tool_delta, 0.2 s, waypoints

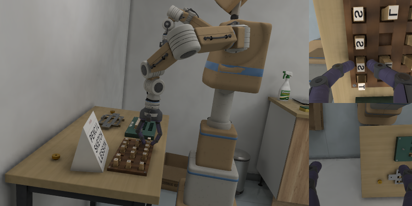R 73 135 1583, 0 100 0, -16 0 -99, 126, tips 0 -74 146, 0 74 147. L 18 407 1018, 0 100 0, -100 0 8, 19, tips 0 18 146, 0 -18 146. Base. Camera 443, 2 23 97, 99 -11 0

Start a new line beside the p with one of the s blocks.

R500500500 L499500500500500500499t500499500i500500500 B500500500
